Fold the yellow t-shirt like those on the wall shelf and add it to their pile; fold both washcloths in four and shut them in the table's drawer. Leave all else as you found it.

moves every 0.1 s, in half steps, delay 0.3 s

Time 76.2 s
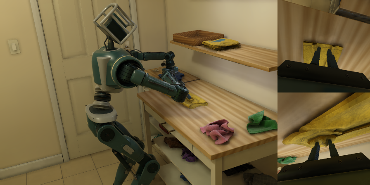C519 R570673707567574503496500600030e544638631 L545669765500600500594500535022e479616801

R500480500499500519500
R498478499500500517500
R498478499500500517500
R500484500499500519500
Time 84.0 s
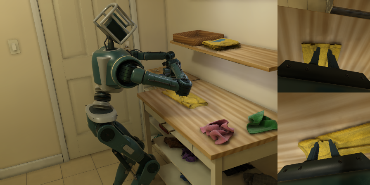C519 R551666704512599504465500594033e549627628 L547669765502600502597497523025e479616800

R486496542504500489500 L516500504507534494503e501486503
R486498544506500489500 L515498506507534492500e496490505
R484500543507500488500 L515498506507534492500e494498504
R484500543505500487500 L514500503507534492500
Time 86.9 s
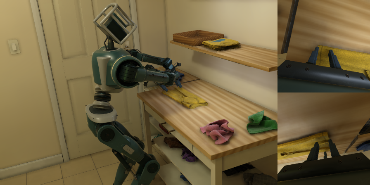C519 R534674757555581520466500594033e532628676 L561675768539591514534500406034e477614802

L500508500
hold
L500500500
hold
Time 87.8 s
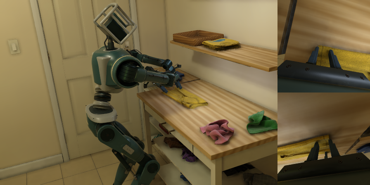C519 R533677756555581520465500594033e532630676 L561678769539591514534500406034e477616802

R504506501 L502506501500500500500
R504506501 L502506501
R504506501 L504506501
R504506501 L504508501
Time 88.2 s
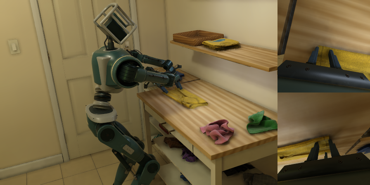C519 R534678756555581520465500594033e532630676 L562679769539591515535501406034e478616801

R504506501500500500500
L499506502
L499506502500500500500
R503508499 L501508503
hold
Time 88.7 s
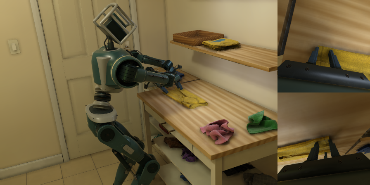C519 R534678757555581521465500594032e532630676 L562680769539591515535500406034e478616801

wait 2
R504508500498500499497 L500508500500500500495
R505508498
R504508495499500502493 L501508498499500502496
R505508493 L501508496
R505508493498500499497 L501508496499500502495
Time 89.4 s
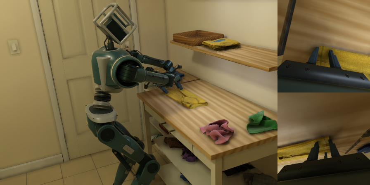C519 R534678757555581521465500594031e532630676 L563680769540590515535500406029e478617801

R505508493 L502508494500500500500
R505508493497502501495 L501508496500500500496
R505508493 L502508494
R504508495497500501496 L502508494499500502495
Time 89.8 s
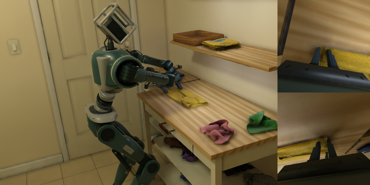C519 R535678756555580522464499593022e532630675 L563680769540591515535500406022e478617801

R505508493 L502510494
R505508493499500502496 L501508496499500502496
R505508493 L502508494
R505508493497502501497 L502510494500500500497
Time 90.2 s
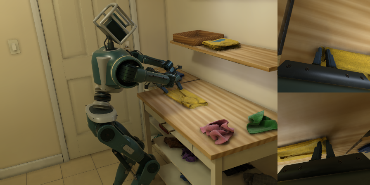C519 R535678755555581521465500594015e533630674 L563680768540590515535500406014e479617800

R505510493 L502508494
R502510494498500499497 L500508496499502502497
R502508494 L501510496
R502510494
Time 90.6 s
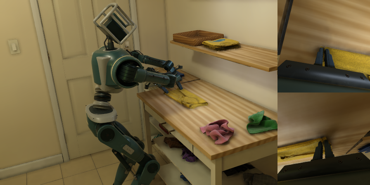C519 R536678754555581521465500594009e533631673 L564680767540590516535501406008e480617800

L499508497
hold
R501510496499500504490 L501510498499500502490
hold
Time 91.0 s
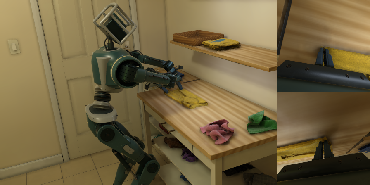C519 R536678754556580521465500594005e534631673 L564680766540590515535501406005e480617799

R503510497497500501500
hold
L500508500498500499500
hold
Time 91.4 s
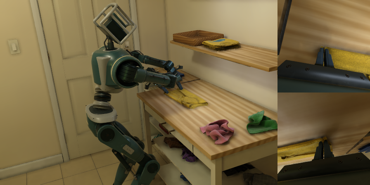C519 R536678754555580522464499593005e534631672 L564680766540591516535501406005e480617799

hold
hold
L500510500
L500510500499500502500
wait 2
R501506496 L501506498
R504500495499502502500 L501502496500500500500
R505492493 L503492493503500499500
R505482491502502501500 L502482488505500498500
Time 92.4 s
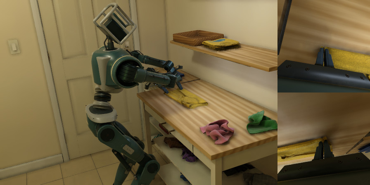C519 R536678754555580522464500593005e534631672 L564680766540590515535500406005e480617799

R504472489 L503472486505500498500
R507468486504502500500 L506466485503500497500
R507468486 L507466481505500498500
R509468482504502500500 L508466479506500496500
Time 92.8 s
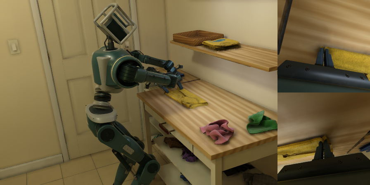C519 R537676752555581521465499594004e535630671 L564678765541590517535502406005e481616799

R510468480504500500500 L508468479506500496500
R510466478505500498500 L509466476505500498500
R511466476505500498500 L510468472507500498500
R512470474504500500500e521484474 L509472471507500498500
